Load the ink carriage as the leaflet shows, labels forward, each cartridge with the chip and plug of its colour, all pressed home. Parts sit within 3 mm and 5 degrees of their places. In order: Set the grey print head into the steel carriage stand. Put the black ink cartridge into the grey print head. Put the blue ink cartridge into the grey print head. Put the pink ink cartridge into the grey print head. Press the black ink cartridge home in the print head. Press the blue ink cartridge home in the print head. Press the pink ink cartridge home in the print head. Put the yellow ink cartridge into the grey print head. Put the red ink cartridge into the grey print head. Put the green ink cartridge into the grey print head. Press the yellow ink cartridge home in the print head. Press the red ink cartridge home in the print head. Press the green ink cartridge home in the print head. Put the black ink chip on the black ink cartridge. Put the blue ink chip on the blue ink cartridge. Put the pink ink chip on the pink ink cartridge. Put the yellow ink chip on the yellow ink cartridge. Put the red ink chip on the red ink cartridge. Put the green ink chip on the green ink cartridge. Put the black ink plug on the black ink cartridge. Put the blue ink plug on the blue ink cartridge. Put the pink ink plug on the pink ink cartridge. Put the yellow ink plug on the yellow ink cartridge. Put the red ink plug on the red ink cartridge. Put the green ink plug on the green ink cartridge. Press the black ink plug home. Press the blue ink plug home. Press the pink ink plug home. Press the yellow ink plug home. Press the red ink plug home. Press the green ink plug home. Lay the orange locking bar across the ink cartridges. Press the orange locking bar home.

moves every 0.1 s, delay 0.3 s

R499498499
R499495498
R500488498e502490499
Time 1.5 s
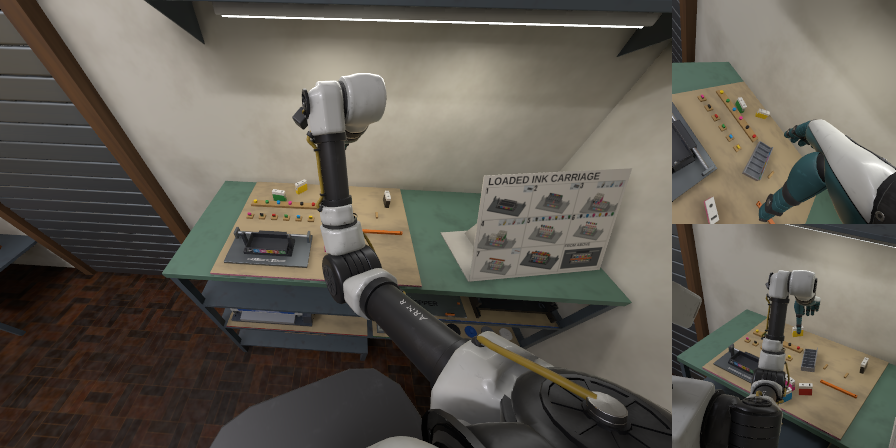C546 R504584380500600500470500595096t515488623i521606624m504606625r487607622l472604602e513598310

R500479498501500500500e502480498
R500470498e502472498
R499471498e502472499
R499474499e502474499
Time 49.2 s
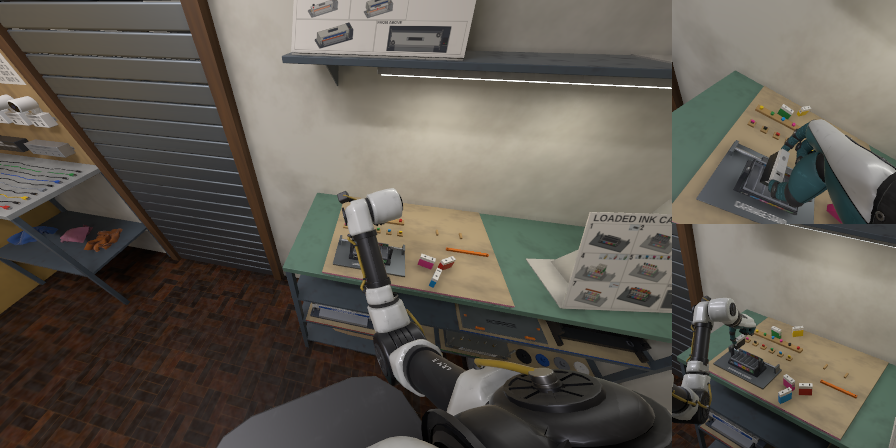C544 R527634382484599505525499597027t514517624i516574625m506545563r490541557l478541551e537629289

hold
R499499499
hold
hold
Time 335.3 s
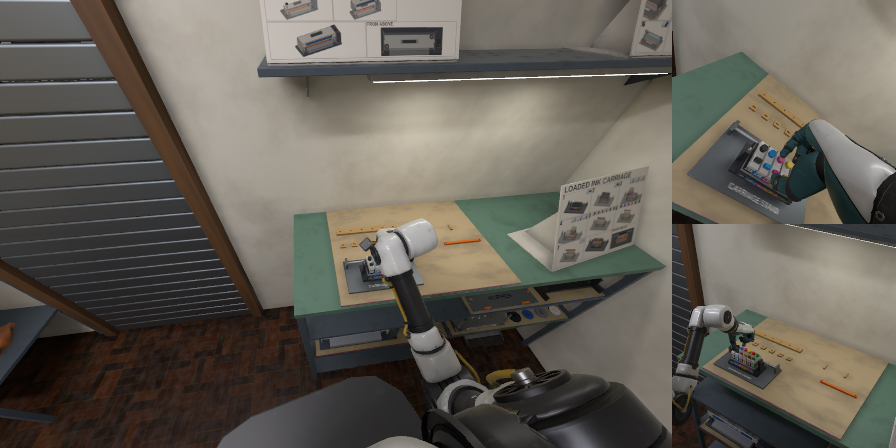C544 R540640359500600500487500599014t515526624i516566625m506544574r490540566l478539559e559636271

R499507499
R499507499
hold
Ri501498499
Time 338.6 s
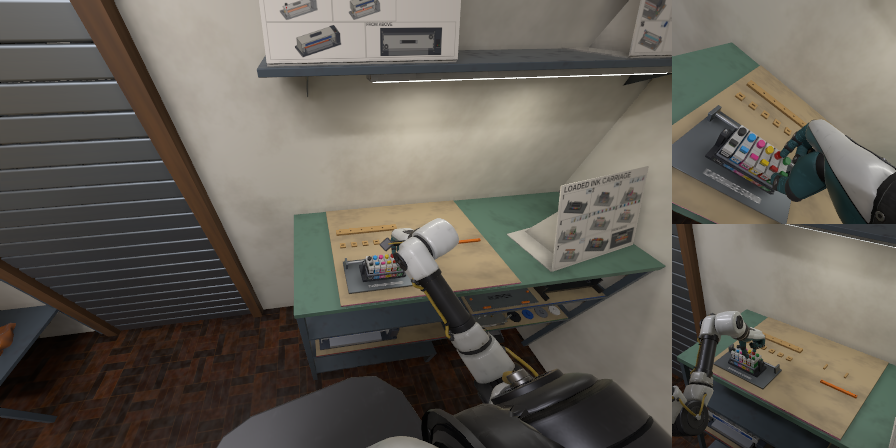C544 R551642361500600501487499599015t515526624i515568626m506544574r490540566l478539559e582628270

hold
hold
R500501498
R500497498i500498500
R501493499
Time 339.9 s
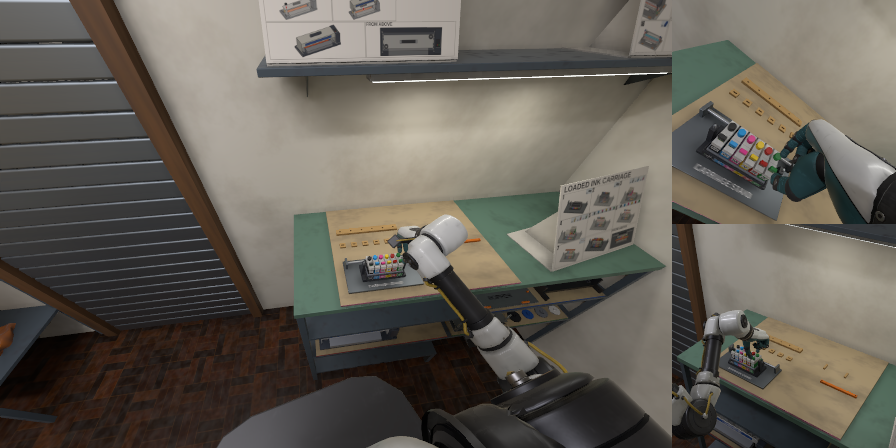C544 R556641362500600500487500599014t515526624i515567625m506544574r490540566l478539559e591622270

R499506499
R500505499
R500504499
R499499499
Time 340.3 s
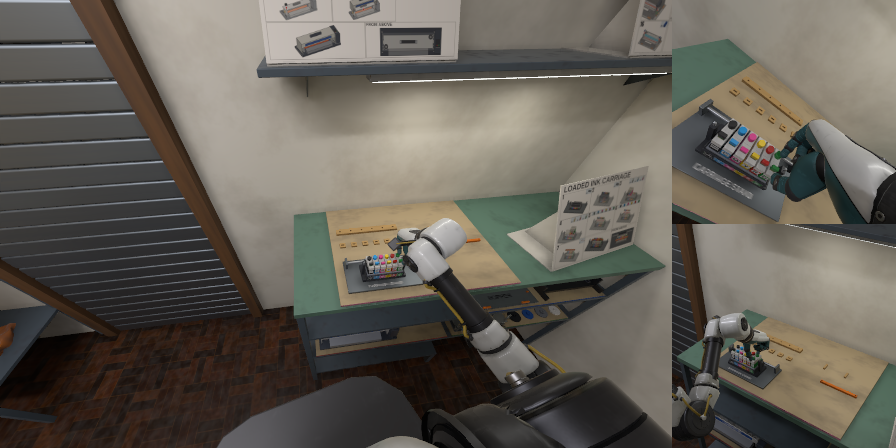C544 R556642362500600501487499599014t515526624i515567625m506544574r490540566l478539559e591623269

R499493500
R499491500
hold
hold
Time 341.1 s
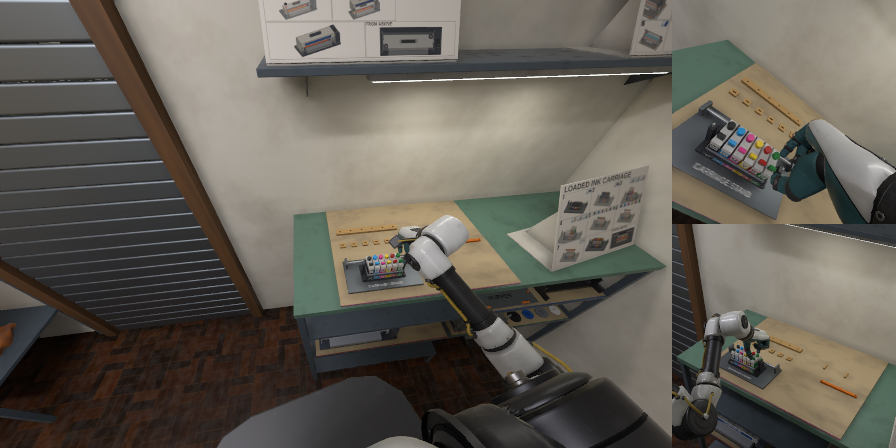C544 R556640361500600500487500599015t515526624i515568626m506544574r490540566l478539559e592622270

R497499498
R483498490
R466498480
R462499478
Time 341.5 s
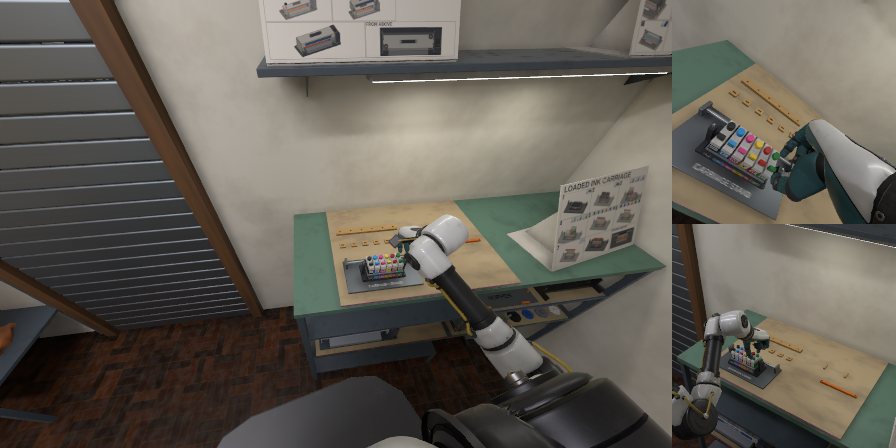C544 R556640361500600500487500599015t515526624i515568626m506544574r490540566l478539559e592622270

R470501483
R484503491
R495505497
R500504500
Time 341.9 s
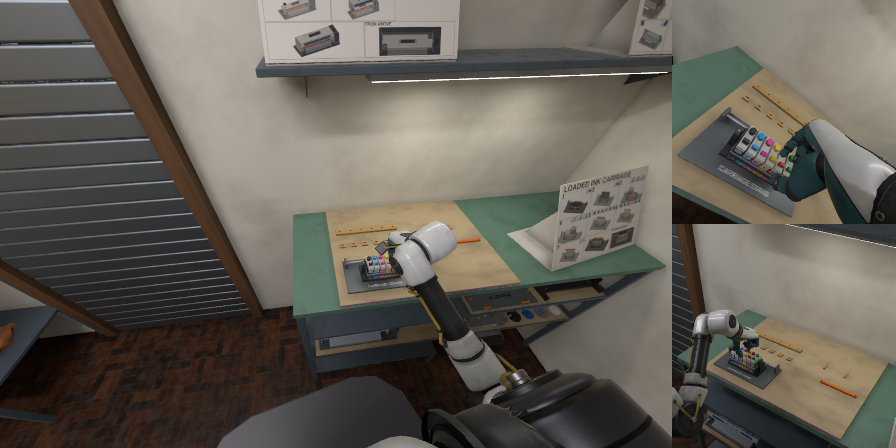C544 R544640354500600500487499599015t515526624i515568626m506544574r490540566l478539559e570634266

hold
hold
R498499500i500499499
R498498500
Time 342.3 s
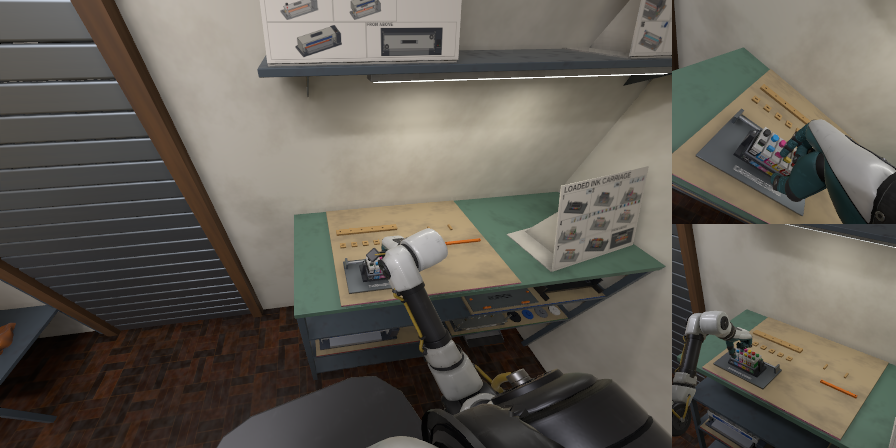C544 R542642353500600500487500599015t515526624i515568626m506544574r490540566l478539559e567635265

R499495500
R510493504
R526492510
R535494512
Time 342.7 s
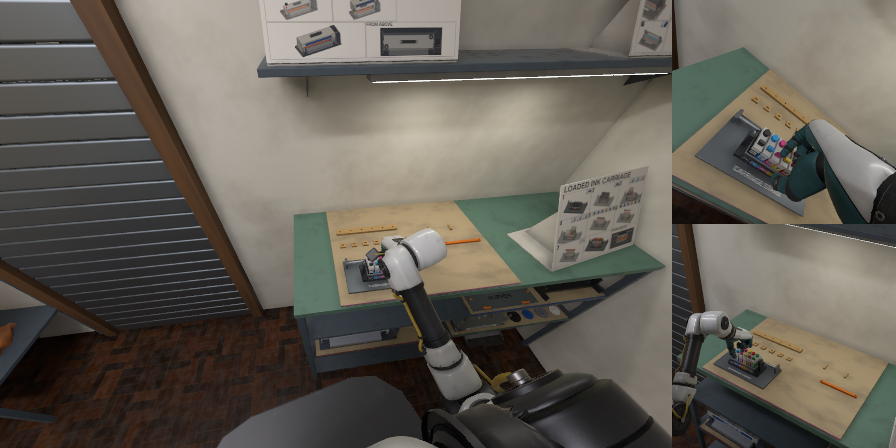C544 R542642353500600500487500599015t515526624i515568625m506544574r490540566l478539559e567635265

R530495510
R518496506
R506497502
hold
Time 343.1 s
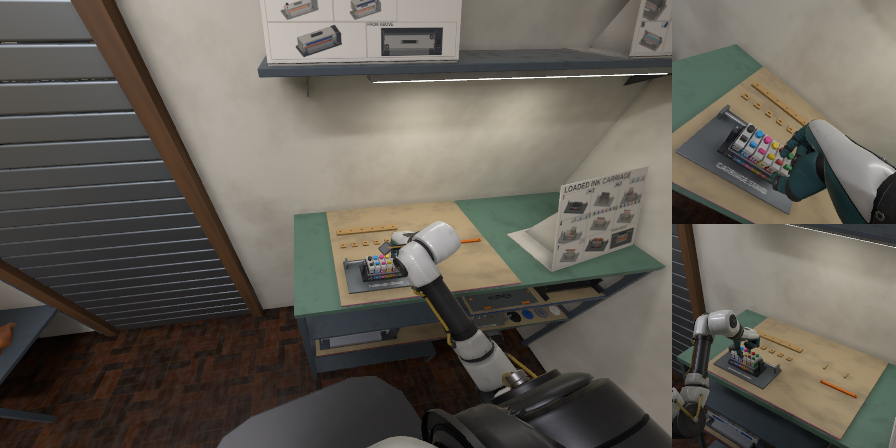C544 R553640357500600500487500599014t515526624i515567625m506544574r490540566l478539559e592622268

R498499500
hold
hold
hold
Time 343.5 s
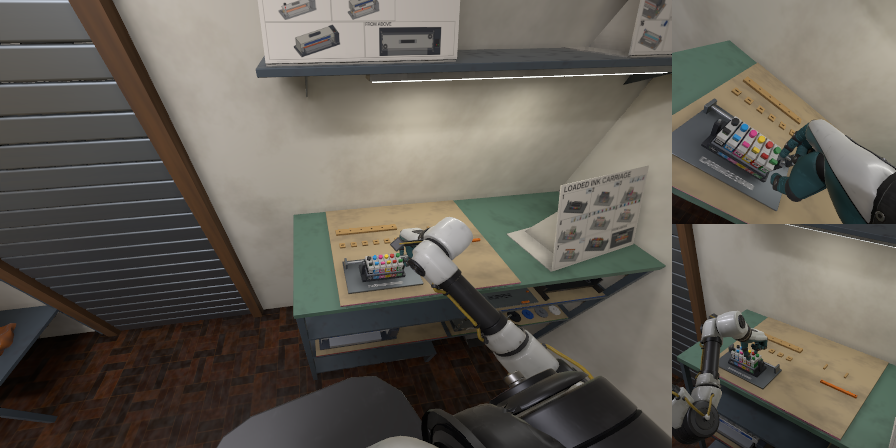C544 R556639358500600500487500599014t515526624i515567625m506544574r490540566l478539559e597618268

R483500494
R466500488
R460501486
R469502489
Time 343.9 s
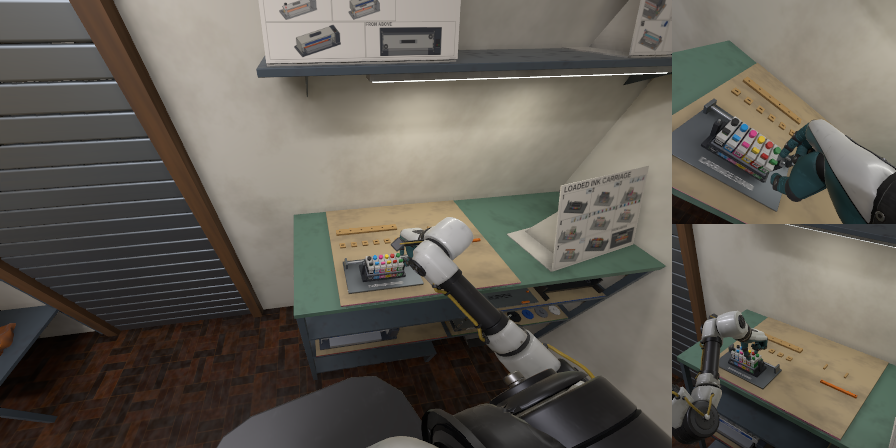C544 R556639358500600500487500599014t515526624i515567625m506544574r490540566l478539559e593621268

R482505493
R493505498
R499504500
R500501501
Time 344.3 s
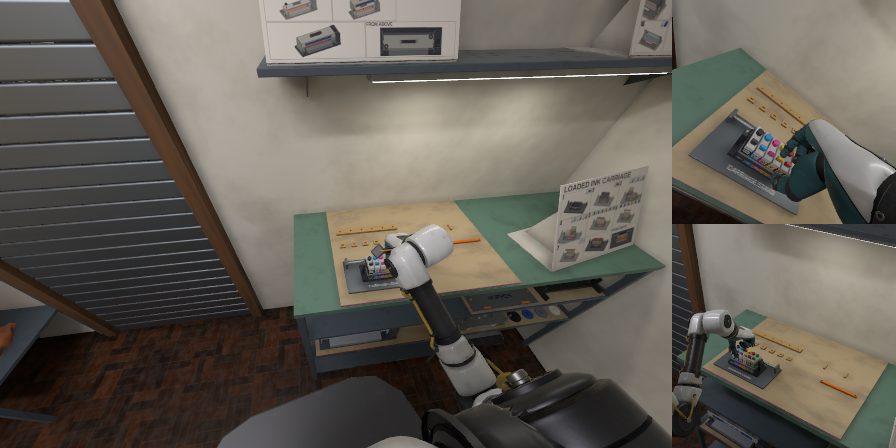C544 R543640353500600500487500599014t515526624i515567625m506544574r490540566l478539559e568635265

Ri500501501
R498500500
R498499500
R498497500
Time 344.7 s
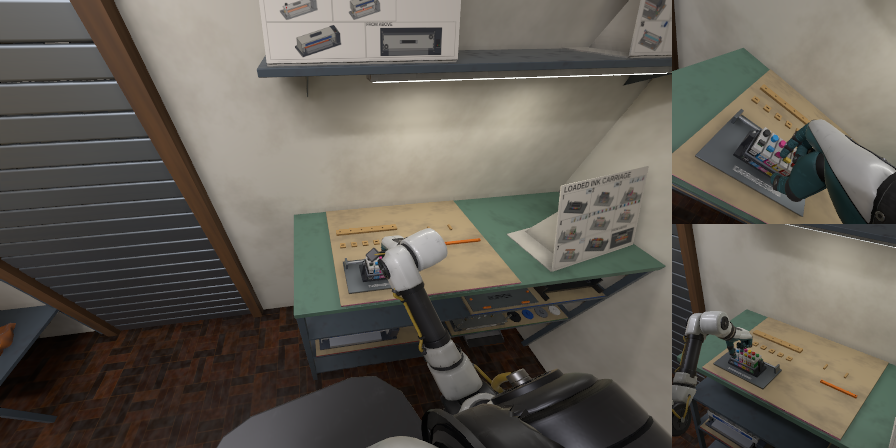C544 R542642354500600500487499599014t515526624i515567625m506544574r490540566l478539559e567635265

R507495503
R523493509
R535493512
R532494510
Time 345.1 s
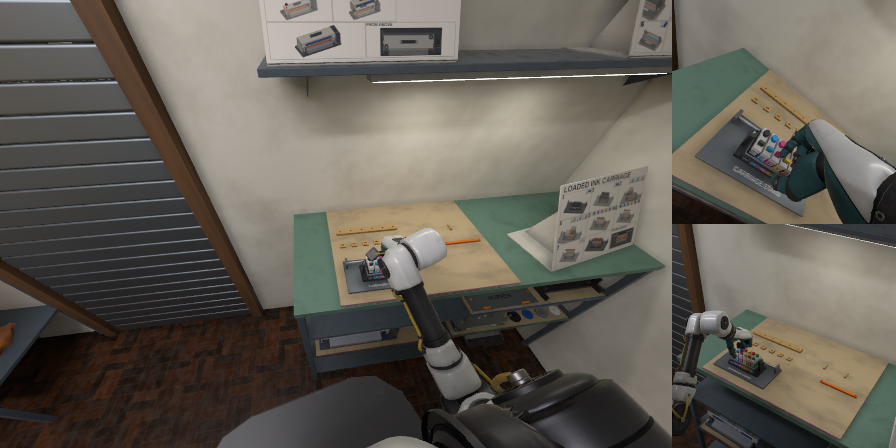C544 R542641354500600500487500599015t515526624i515567626m506544574r490540566l478539559e569635266

R521496507
R508497504500500500500
hold
hold
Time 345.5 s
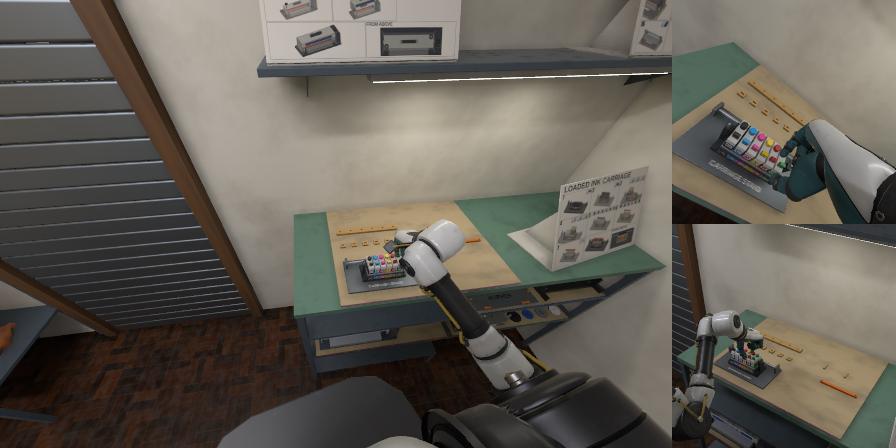C544 R554639358500600500487500599015t515526624i515568626m506544574r490540566l478539559e594620268

hold
R505499503500502500500t501501500i500498499
R514498509500504500500t501507499i501491498m500500499r500500499
R533498523500508500500t500501500i500499500m500500501r500501500
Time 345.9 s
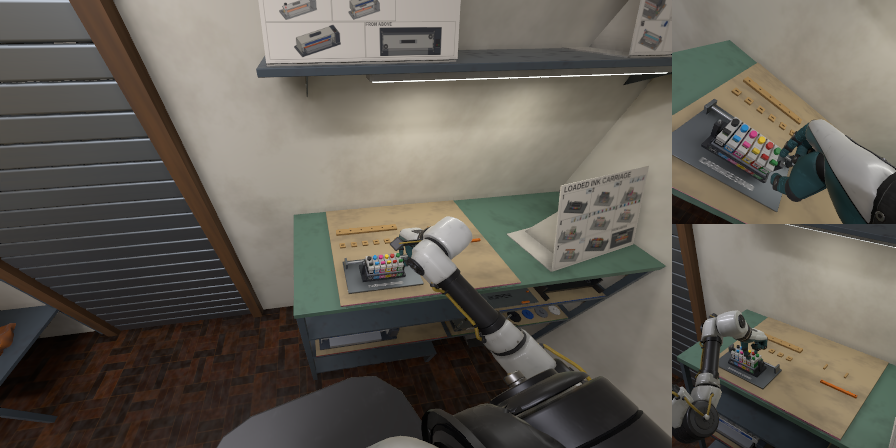C544 R556639358500600500487500599015t515526624i515568626m506544574r490540566l478539559e596619268

R551498536500510500500t501510498i501491498m500500499r500500499l501500499
R560498541500502500500t499499501i499503501m500500501r500500501l500500501
R556497538500491500500
R537497525501490500500t499495501l500500501
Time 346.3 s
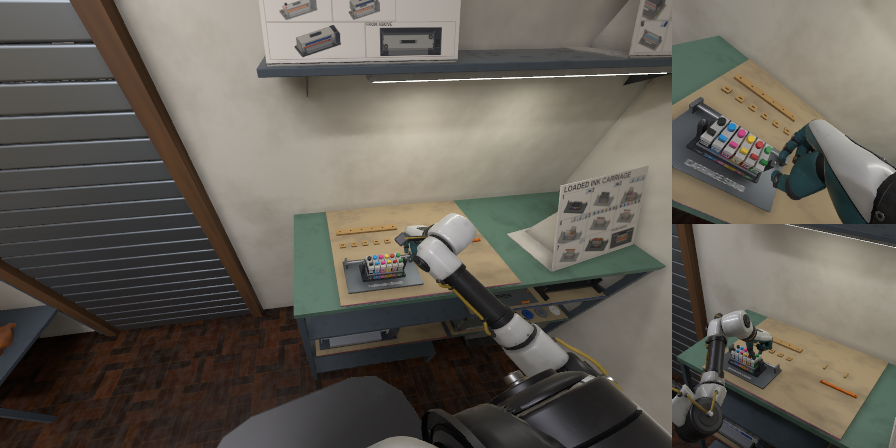C544 R563639363500600500492500600008t516530624i516562625m506544574r490540565l478539559e602613271

R515497511502494500500t500498500
R502498502
hold
hold
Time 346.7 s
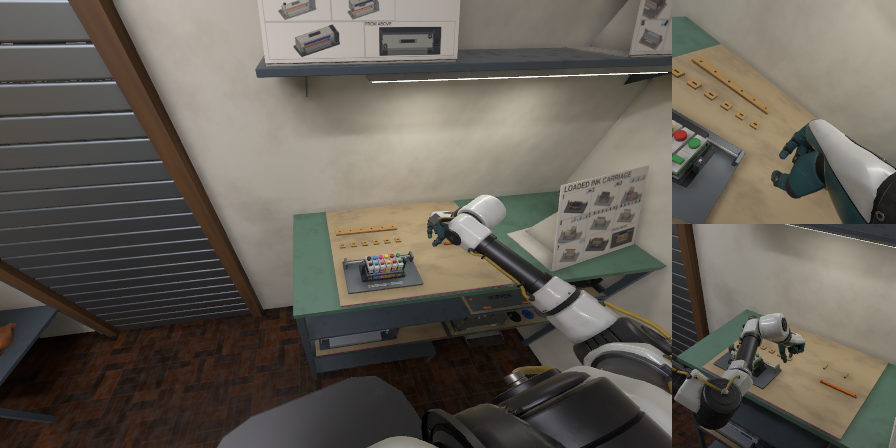C544 R584639377499600499487501599010t515529625i515565626m506544575r490540566l478539560e612594276

hold
hold
hold
B500498500
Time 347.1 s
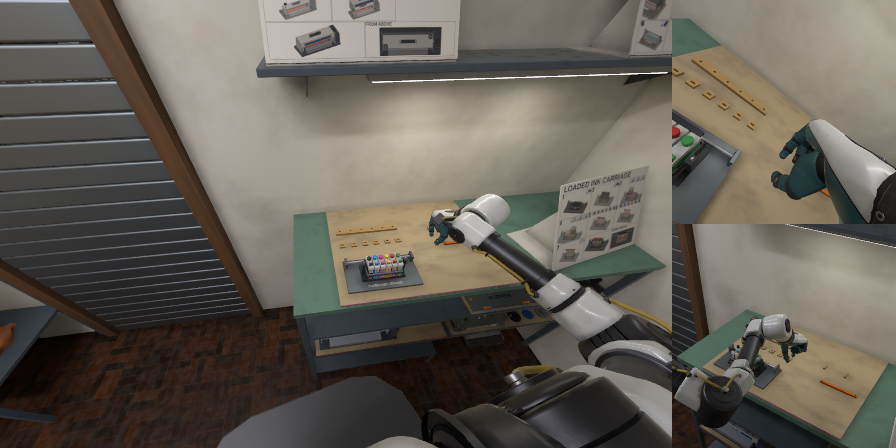C544 R585639378500600500486500599011t515528624i515565626m506544575r490540566l479539560e613594276

B498491500
B497482499
B495473499
B494466499
B493462499
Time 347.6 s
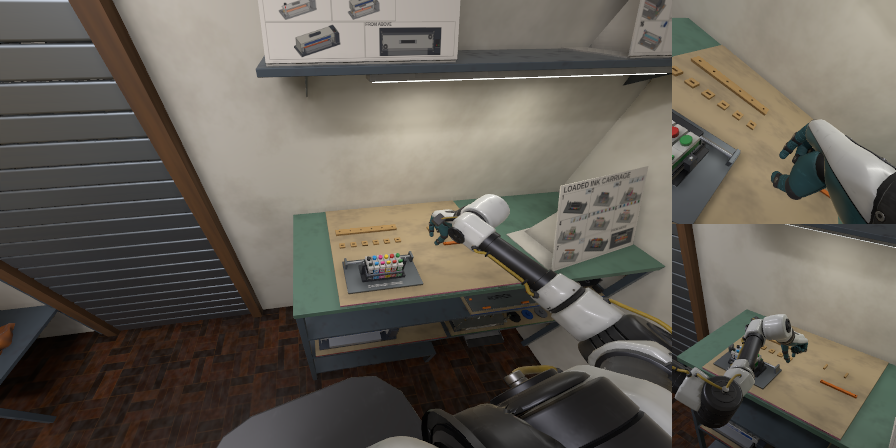C544 R586638378500600500486500599011t515528624i515565626m506544575r490540566l479539560e616594277

B493463498
B494466498
B495472499
B496480500
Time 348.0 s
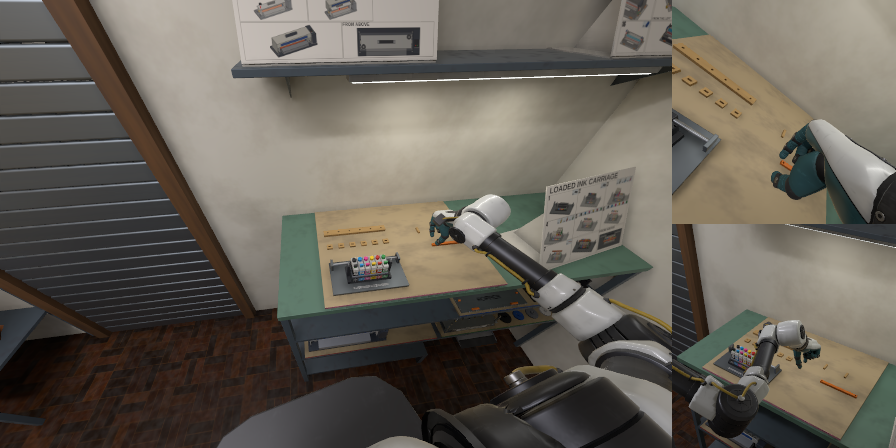C544 R586639378500600500486500599011t515528624i515565626m506544575r490540566l479539560e615594276

B498489500
hold
hold
hold
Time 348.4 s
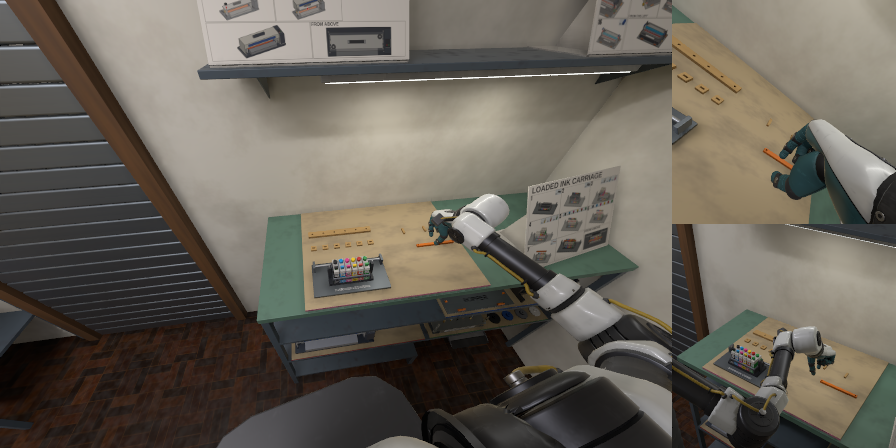C544 R584639378500600500486500599011t515528624i515565626m506544575r490540566l479539560e611594276

hold
hold
hold
hold
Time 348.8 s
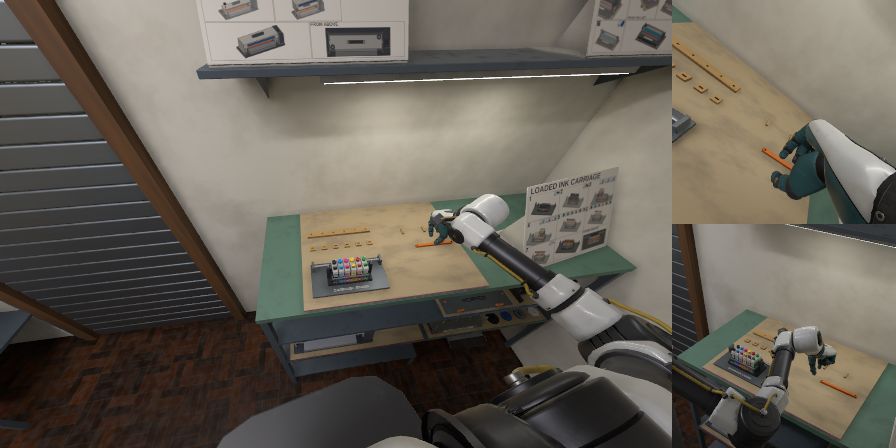C544 R585638378500600500486500599011t515528624i515565626m506544575r490540566l479539560e613594276

hold
R511498508500500499500
R526500518500500498500
R541506529501500497500
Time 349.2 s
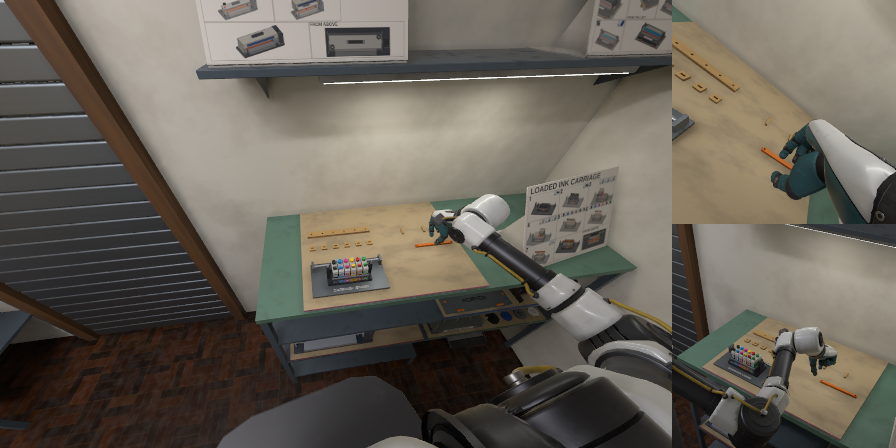C544 R585639378500600500486500599011t515528624i515565626m506544575r490540566l479539560e613594276

R550515534501500496500
R547526532500500496500
R537534526500500497500
R528536520501500497500
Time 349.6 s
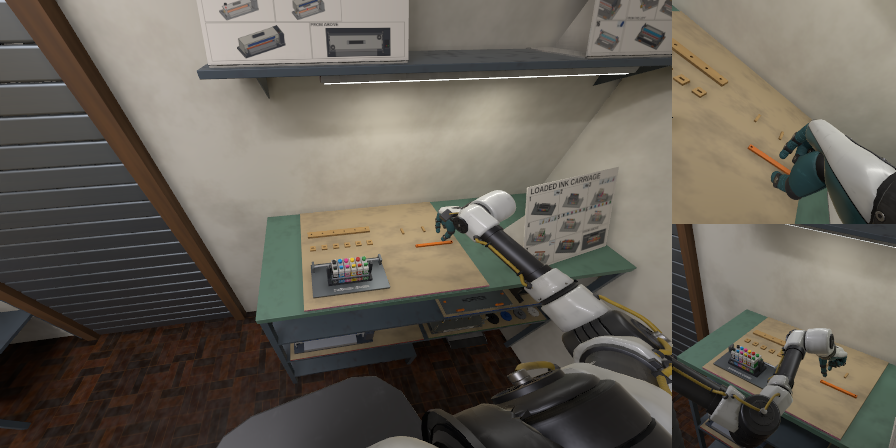C544 R598641387503600501486500599011t515528624i515565626m506544575r490540566l479539560e606600284

R517529511501500497500
R507519503
R501508499
hold
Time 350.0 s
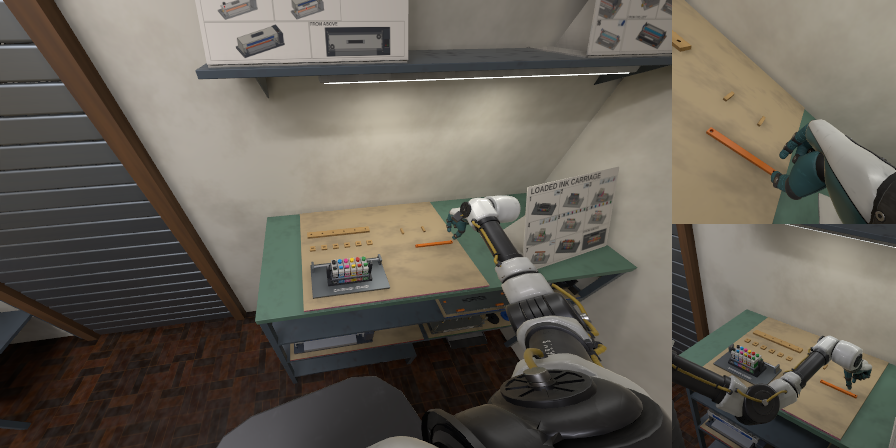C544 R613655396506600500486501599011t515528624i515565626m506544575r490540566l479539560e593605296

hold
hold
R499499499
hold
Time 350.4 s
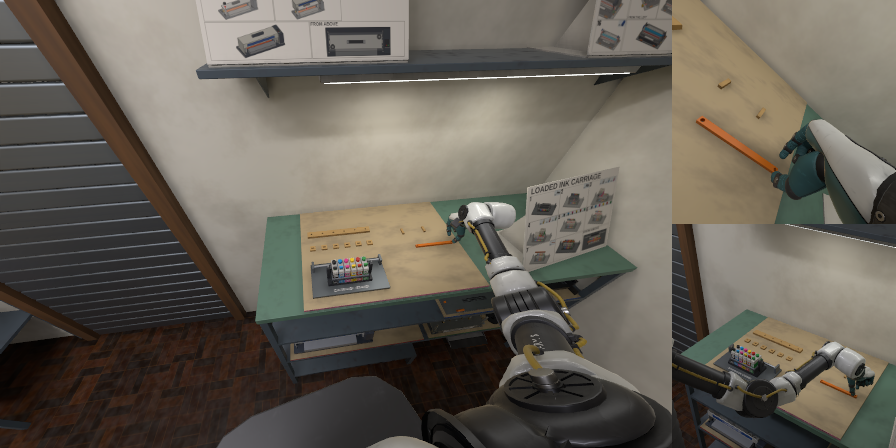C544 R614658397507600501486500599011t515528624i515565626m506544575r490540566l479539560e592605296

R499503498
R500509498
R500512498
R499508499
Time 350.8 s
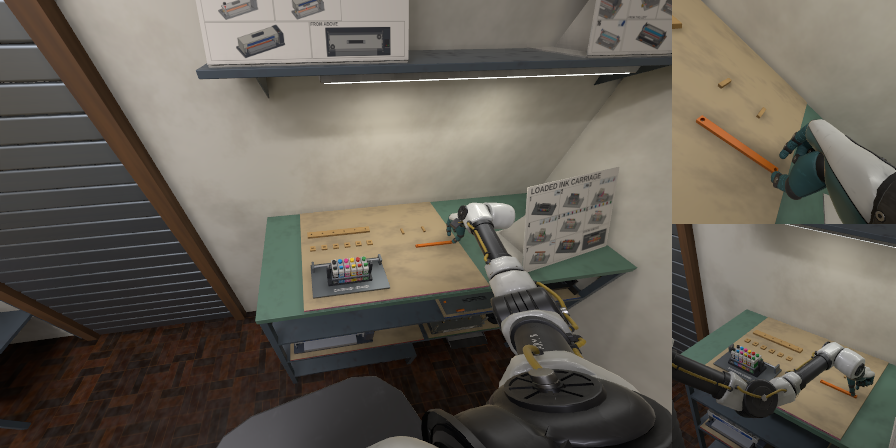C544 R614659397507600501486500599011t515528624i515565626m506544575r490540566l479539560e592606296

R499503499
R499500498
hold
hold
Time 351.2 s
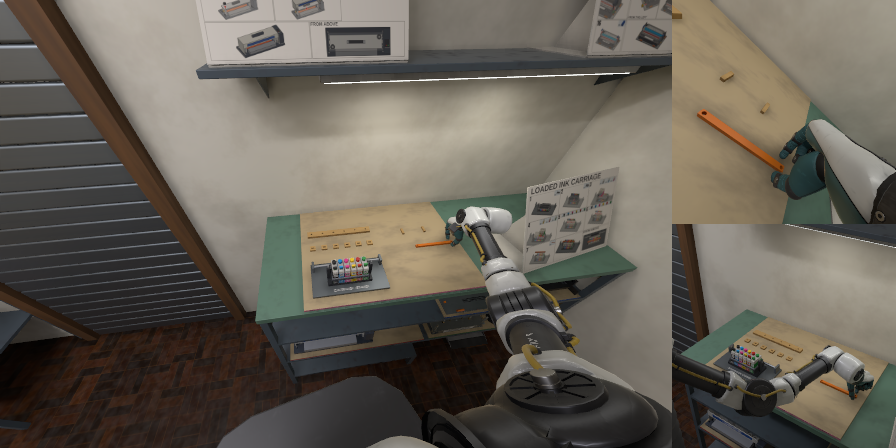C544 R614664397507600501486500599011t515528624i515565626m506544575r490540566l479539560e590606297

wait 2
Rt500506500i500494500
hold
R499499498i501493500
Rt500505500i501492499
Rt500505500i501492499
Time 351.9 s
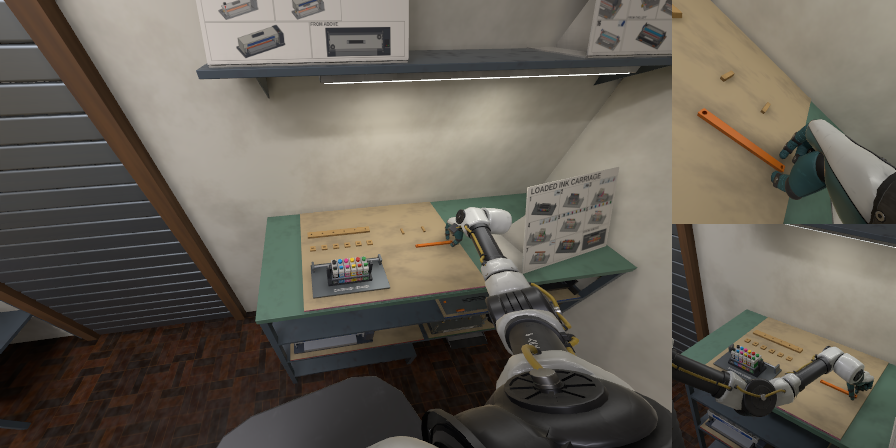C544 R614663397507600501486500599010t515530624i515565626m506544575r490540566l479539560e590607297

Rt500505500i501492499
Rt500505499i501493498
R499497498t501515494i503483493m500500497r500500497l500500498
R499485498t503525489i505474487l501500497
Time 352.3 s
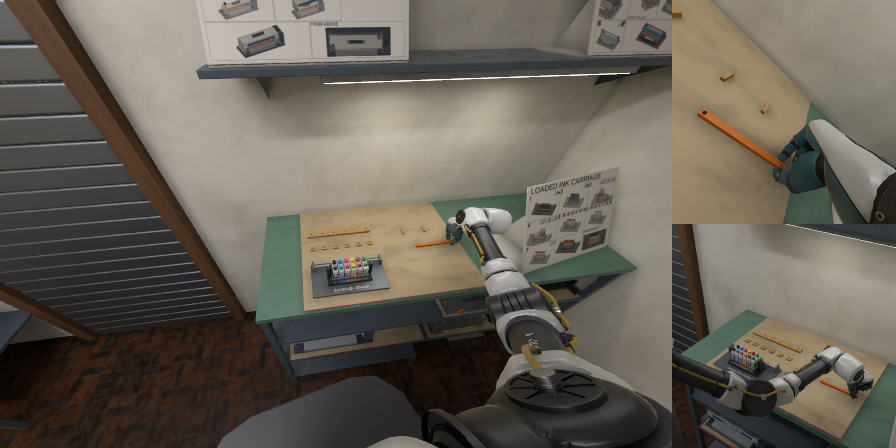C544 R614663397507600501486500599000t515536625i516559626m506544575r490540566l479539560e590607297

R498470498t504528487i506472486m500500497r500500497
R494453496m500500497r500500497l501501497
R486445493500500501500m500500497r500500497
R468448487500500502500m500500497r500500497l500500498
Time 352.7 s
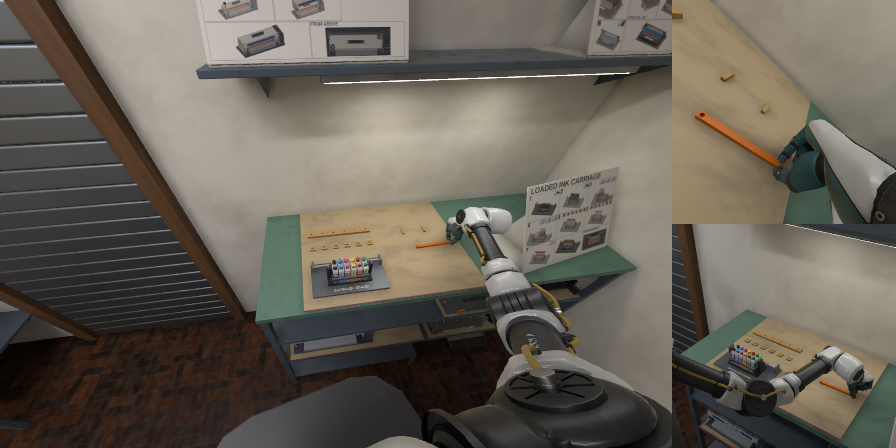C544 R614660397507600501486500599000t515537624i516556625m506544572r490540564l479539558e592606296

R449460480500500504500m500500497r500500497l500500498
R438478476499500505500
R436490476499500505500m500500497r500501497l500501498
R450497482
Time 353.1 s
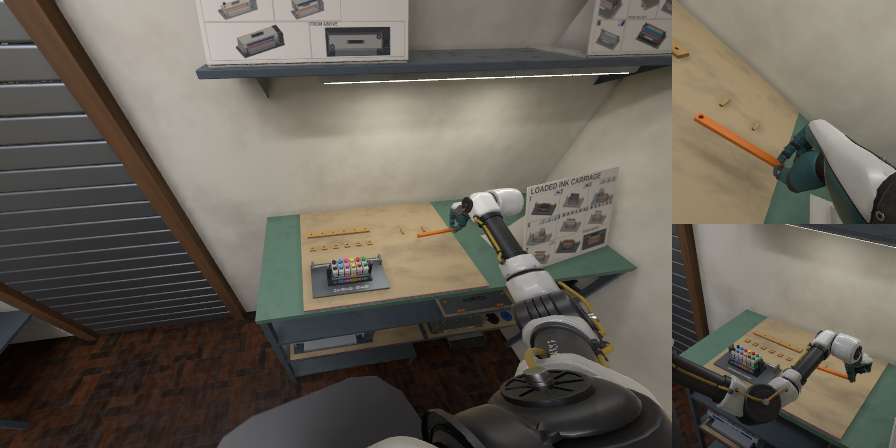C544 R605641394506600501486500599000t515538624i516556625m506544569r490540560l479540555e601602288

R469499489m500500497l500501498
R487499495
R495499498499499501500m500501498r499501499
hold
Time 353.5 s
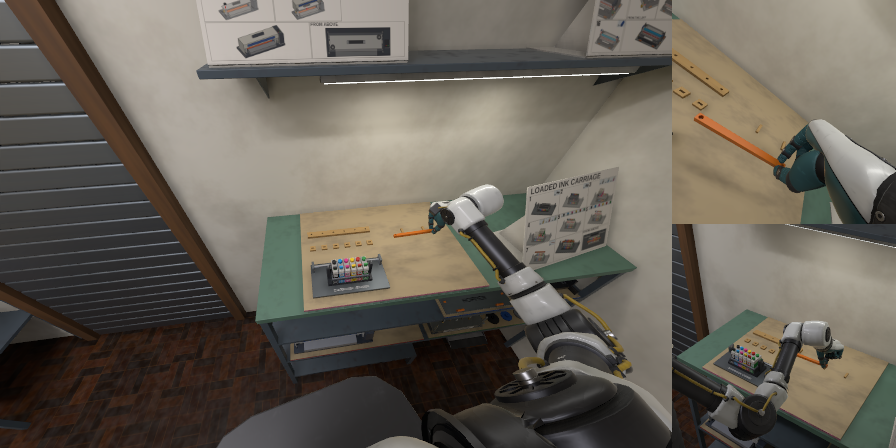C544 R583637386501600501486499599000t515538624i516556625m506544565r490541557l479541552e601607284

R499498499500500501500
R499498499m500500499r500502499
hold
hold
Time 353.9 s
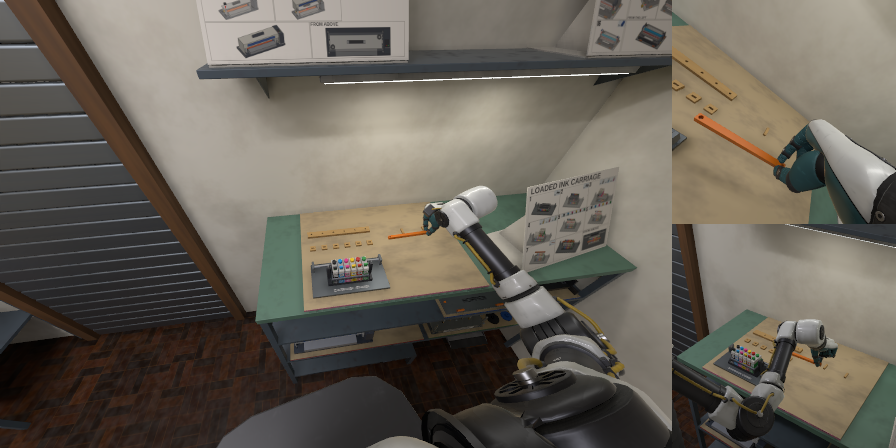C544 R581637385500600500486500599000t515538624i516556625m506545563r490542557l478541551e600607284

B498507500
B494520499
B490534499
B488542499
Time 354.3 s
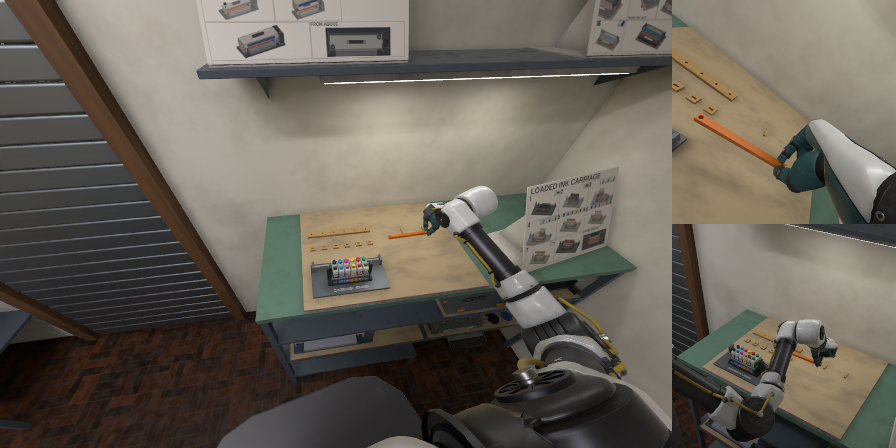C544 R581638385500600500486500599000t515538624i516556625m506545563r490543556l478541551e600607283

B488542499
B489536498
B493523499
hold
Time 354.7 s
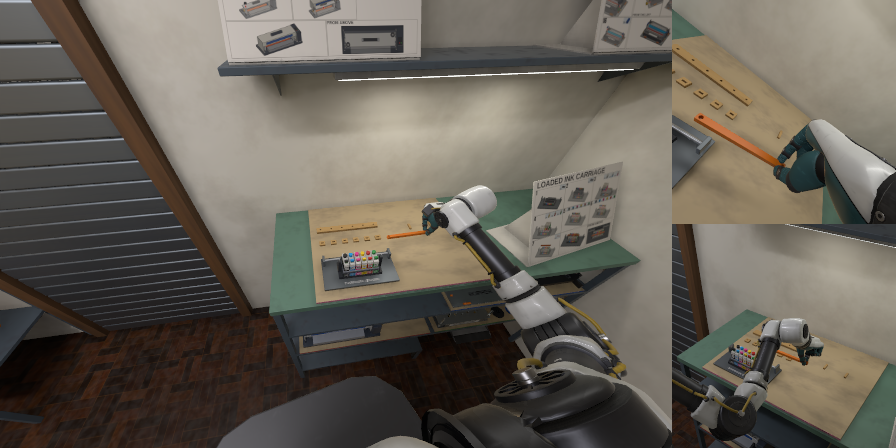C544 R580636385500600500486500599000t515538624i516556625m506545563r490543556l478541551e601607284

hold
hold
hold
hold
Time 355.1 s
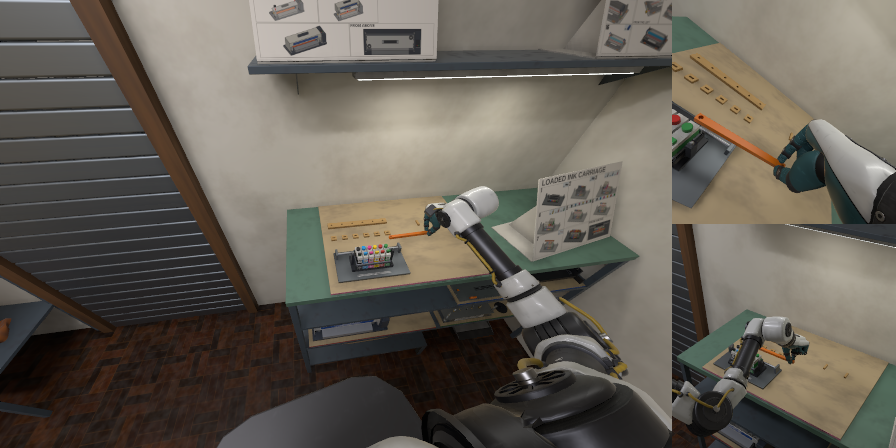C544 R582637385500600500486500599000t515538624i516556625m506545563r490543556l478541551e602606285

hold
hold
hold
hold
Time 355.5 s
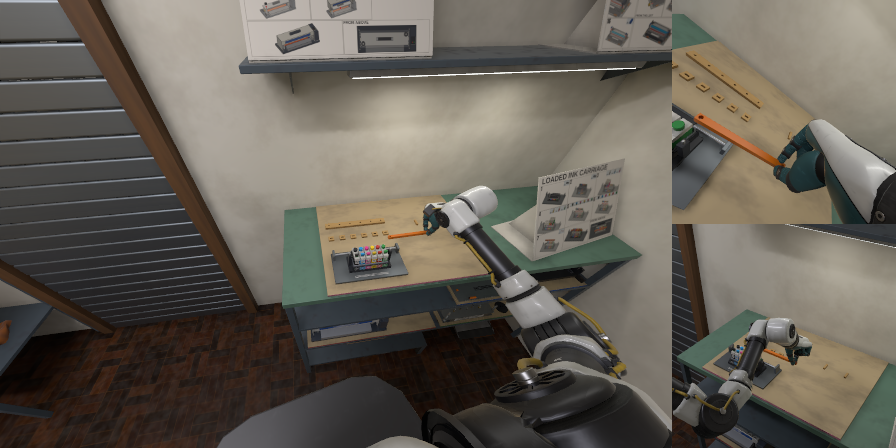C544 R581637385500600500486500599000t515538624i516556625m506545563r490543556l478541551e601607284

hold
R484498494
R467498487500500499500
R447498480500500498500
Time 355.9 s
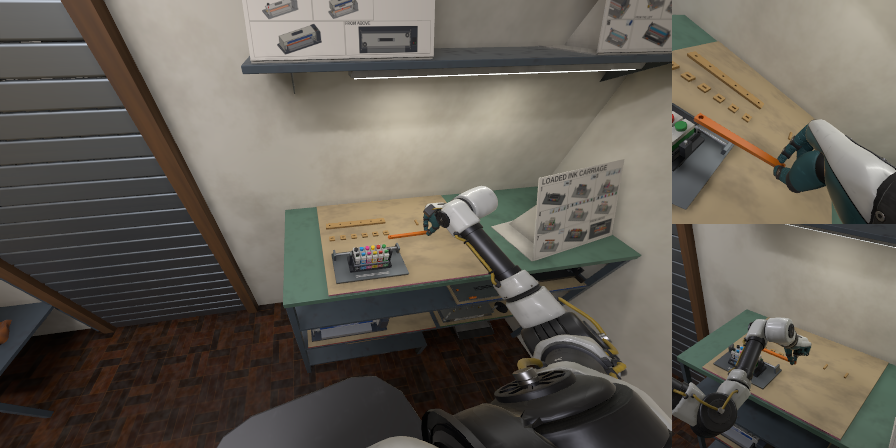C544 R581637385500600500486500599000t515538624i516556625m506545563r490543556l478541551e601607284

R436498476500500497500
R436498477500500497500
R447499481
R469501488500499499500
